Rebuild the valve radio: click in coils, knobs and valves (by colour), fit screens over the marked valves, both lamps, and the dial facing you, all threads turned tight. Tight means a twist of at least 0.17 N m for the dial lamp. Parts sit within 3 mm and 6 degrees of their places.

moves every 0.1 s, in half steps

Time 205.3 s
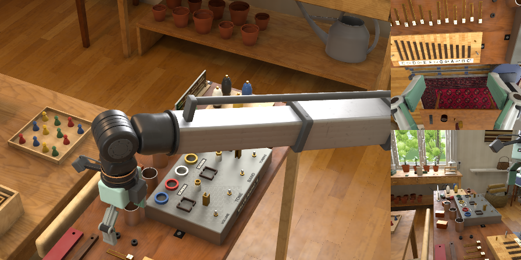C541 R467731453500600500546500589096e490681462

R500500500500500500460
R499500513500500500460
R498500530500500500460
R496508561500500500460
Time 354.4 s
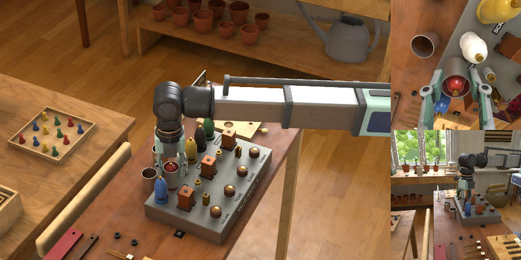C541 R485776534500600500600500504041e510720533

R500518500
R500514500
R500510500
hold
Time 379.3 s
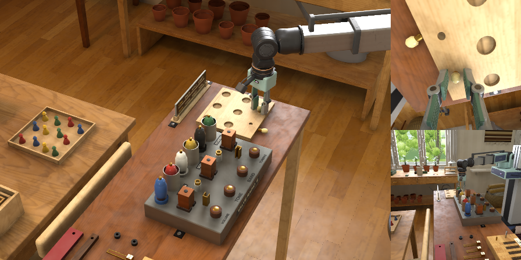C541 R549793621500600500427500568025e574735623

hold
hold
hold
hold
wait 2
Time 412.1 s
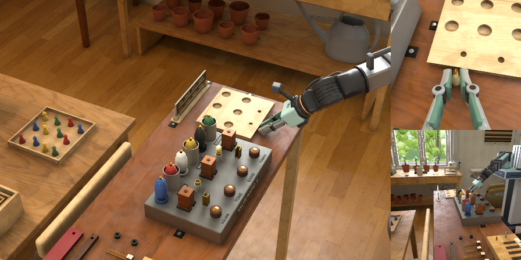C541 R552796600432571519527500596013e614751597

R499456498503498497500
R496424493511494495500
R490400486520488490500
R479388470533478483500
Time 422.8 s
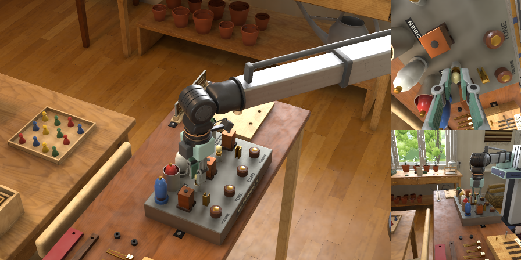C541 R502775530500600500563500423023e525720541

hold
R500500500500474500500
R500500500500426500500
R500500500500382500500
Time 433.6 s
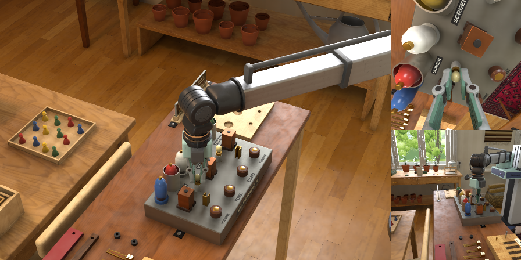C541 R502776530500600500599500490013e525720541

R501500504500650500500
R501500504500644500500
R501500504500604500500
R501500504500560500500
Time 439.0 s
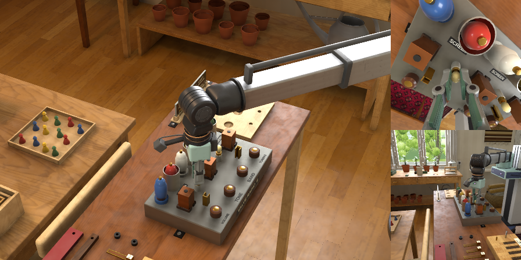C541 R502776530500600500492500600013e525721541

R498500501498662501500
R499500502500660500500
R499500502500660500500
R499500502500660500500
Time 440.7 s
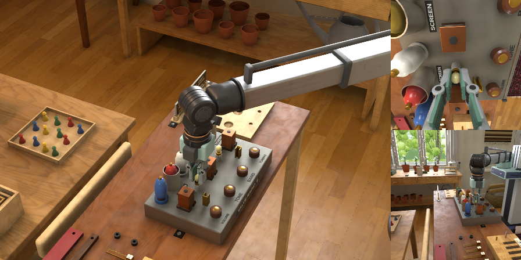C541 R502777530500600500588500453013e525721541

hold
hold
R500496500
R500480500
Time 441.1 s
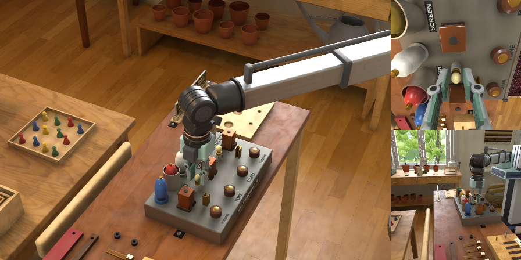C541 R502776530500600500588500453024e525721541

R501458502
R499428513
R498410532
R498414567
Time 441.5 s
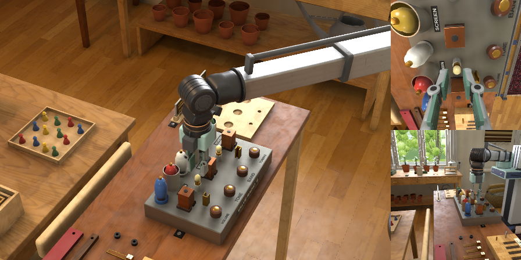C541 R502767532500600500588500453024e525712543

R496432599500500500493
R495462626
R493486639
R494502643500498500500
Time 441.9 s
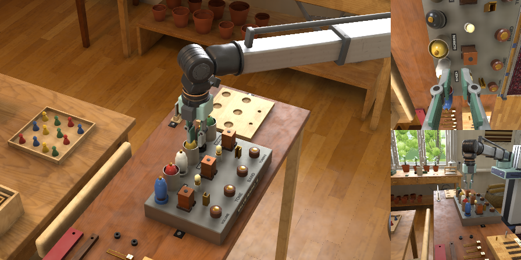C541 R501759550500600499588500453017e524705559

R494512643
R494516643
R494516643
R494516643
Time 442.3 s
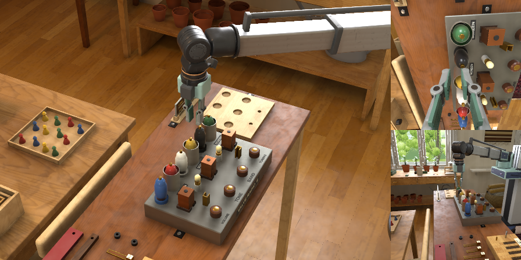C541 R500761573500600499588500453017e524707580

R494516645
R492516645
R492516645502498499500
R494516643
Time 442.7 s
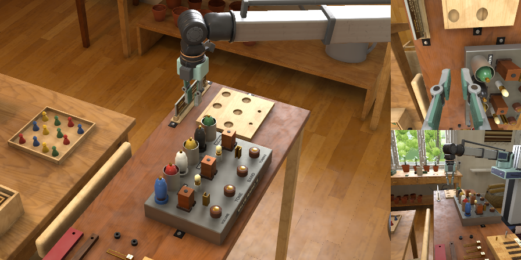C541 R499763596500600499588500453017e524709601

R494518643
R494522643
R493526641
R494538628
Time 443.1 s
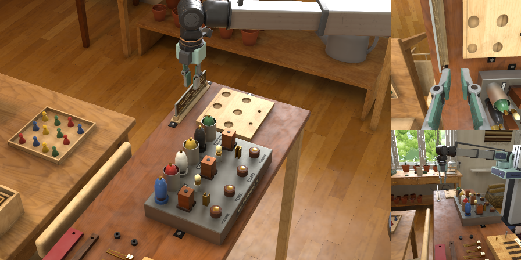C541 R498767619500600500589500454017e523712621

R495548611
R497554580
R497550551
R500536523
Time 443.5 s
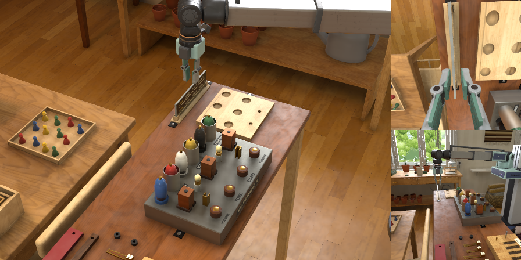C541 R497775634500600500589500454017e522719635

hold
hold
hold
hold
R498520501
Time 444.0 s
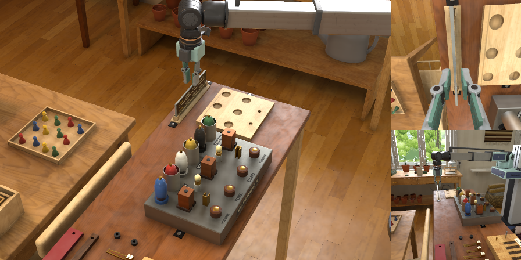C541 R497777636500600500589500454017e522721636

R496538501
R494552502
R496550501
R500538500
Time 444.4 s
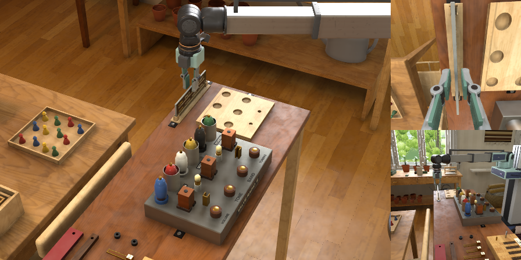C541 R497784636500600500589500454017e522727636

R500522500
R500512500
hold
hold
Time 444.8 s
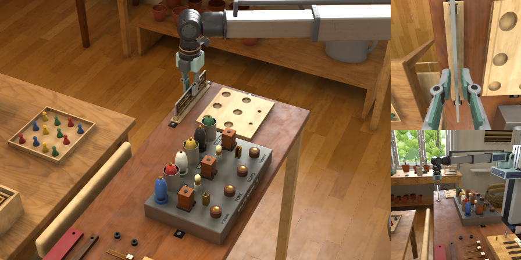C541 R497786636500600500589500454017e522730636

R500500500500500500483
hold
hold
hold
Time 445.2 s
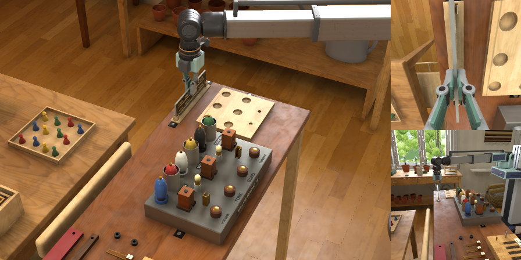C541 R497787636500600500589500454004e522730636

hold
hold
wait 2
R500482500
R500460500
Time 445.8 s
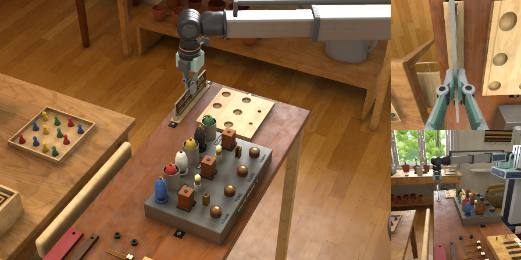C541 R497786636500600500589500454004e522729636

R501428498
R503404495
R504384484
R508376469
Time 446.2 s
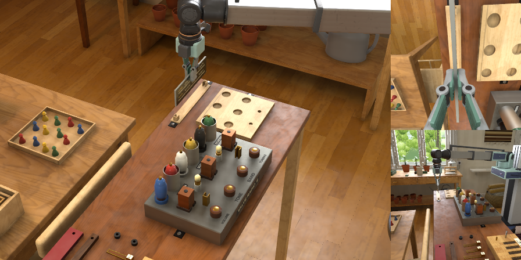C541 R497770635500600500589500454004e522718635

R511382443
R517398419
R523426394
R529452378
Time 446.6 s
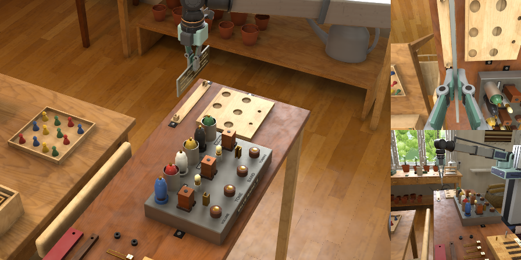C541 R500754621500600500589500454004e524702625

R530476369
R531490365
R531496363
R531498363
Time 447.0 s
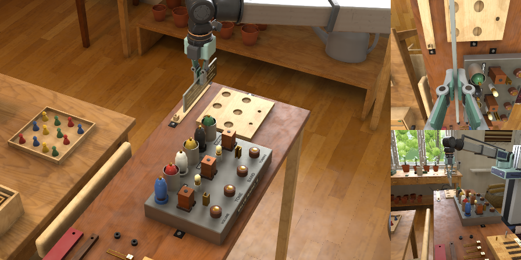C541 R505752600500600500589500454004e529699606

R531498363
R531500363
R531500363
R531500363
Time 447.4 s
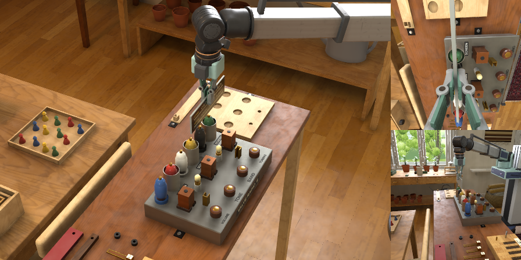C541 R510752577500600500589500454004e533699586

R531498363
R531500363
R531506365
R530516367
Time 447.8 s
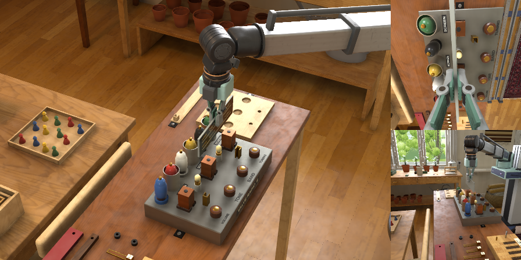C541 R515753555500600500589500454004e537699567

R527534380
R522550400
R515558434
R508554462
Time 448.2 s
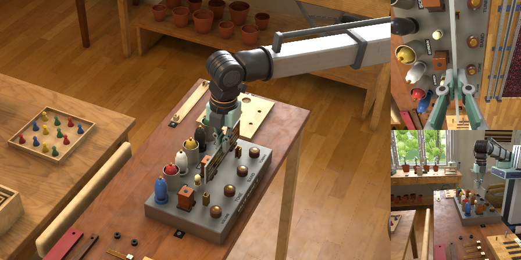C541 R518760540500600500589500454004e540705551

R503538482
R502518493
hold
hold
hold
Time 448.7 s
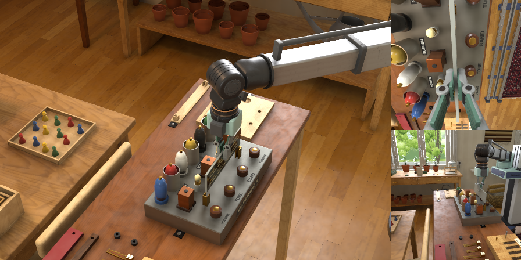C541 R519764538500600500589500454004e541709549

R501508502
R499514504
R499518504
R499518502
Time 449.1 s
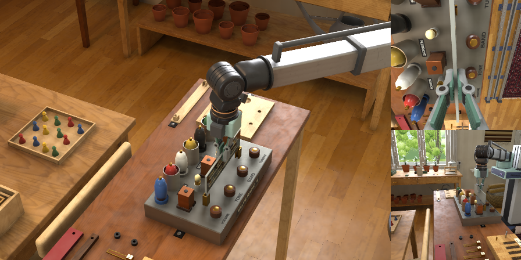C541 R518766539500600500589500454004e541711550

R500526500
R500538500
R500546500
R500548500
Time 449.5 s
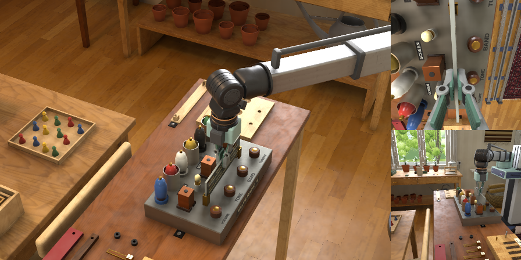C541 R518772539500600500589500454004e541716550

R500538500499500502500
R500524500
R500510500
hold
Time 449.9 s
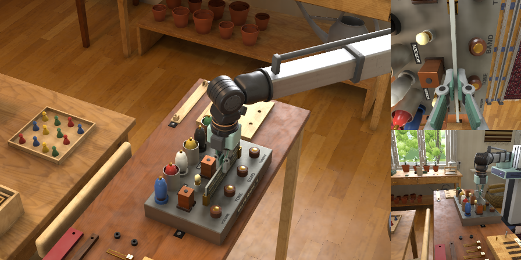C541 R518776539499600500589501454004e541720550

hold
R500500500500500500500
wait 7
R500500500500500500510
R500500500500500500507
hold
hold
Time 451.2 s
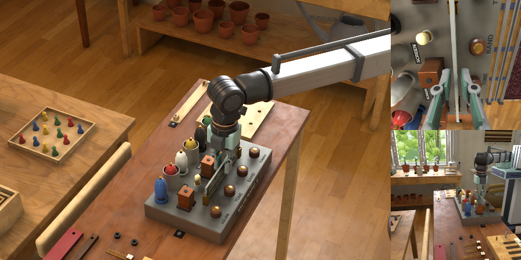C541 R518776539499600500589501454016e541720550

R500496500
R500480500
R502456501
R507422502
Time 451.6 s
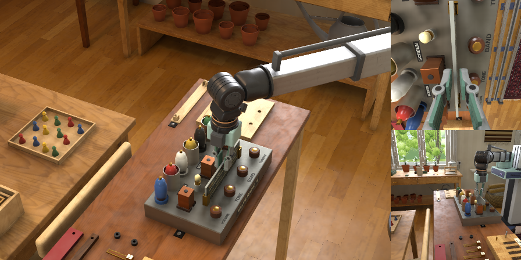C541 R518772539499600500589501454013e541718550

R517396508
R536380517
R560384529500500500540
R591408543500500500540
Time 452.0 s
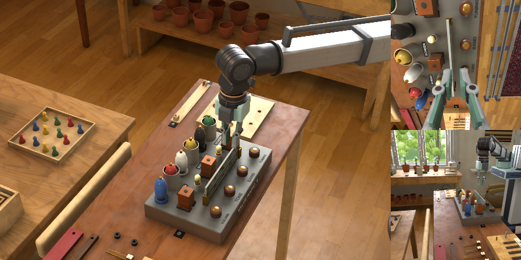C541 R525753542499600500589501454016e546702552

R612438552499500498540
R622466558499500498540
R615486556500500500532
R593502545500500500500
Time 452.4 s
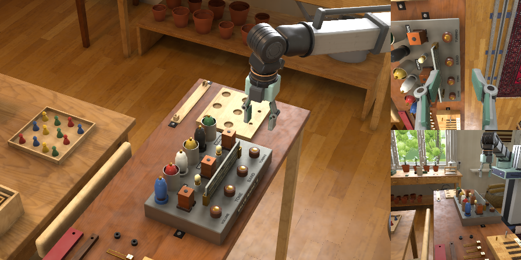C541 R543747551499600500589501454053e564695561

R569510533
R538510519
R517506508
hold
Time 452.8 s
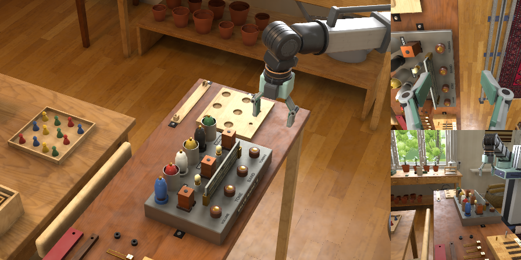C541 R550749554499600500589501454080e573697565

hold
hold
hold
hold
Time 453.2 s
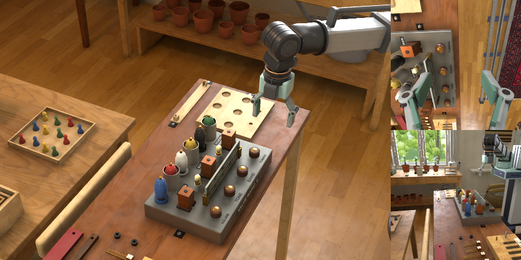C541 R550749554499600500589500454080e573697565

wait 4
R499500498
hold
hold
hold
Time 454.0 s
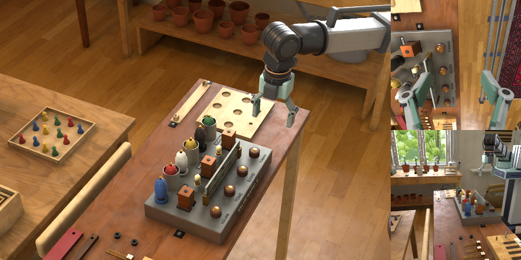C541 R550749554499600500589500454080e573697565

hold
hold
hold
hold
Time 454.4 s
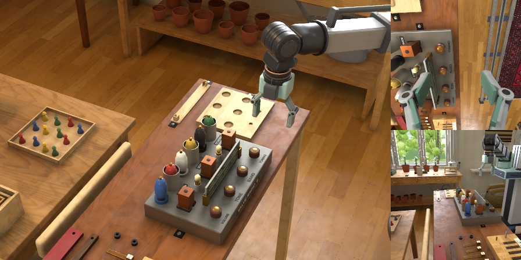C541 R550749554499600500589500454080e573697565

hold
hold
hold
hold
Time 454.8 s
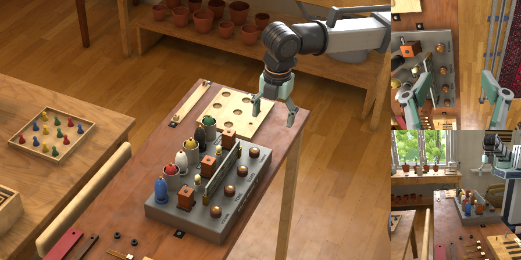C541 R550749554499600500589500454080e573697565

done
